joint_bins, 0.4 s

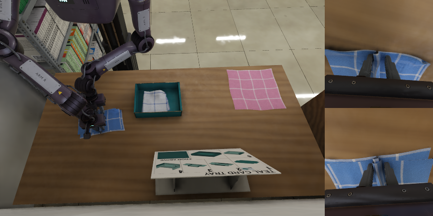R joints 68 -3 -118 56 -57 -3 -43, 446 18 14, -3 -1 -100, 29 -96 0, 23. L joints -2 1 -53 86 44 -76 25, 354 -10 15, 16 4 -99, -28 96 0, 26. Torso joints 878. Base. Camera 742 401 871, -46 -7 -88, -11 99 -2

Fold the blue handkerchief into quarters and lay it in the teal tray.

128 127 128 127 127 127 128 35 128 127 129 127 127 129 128 38 128 128 128 128
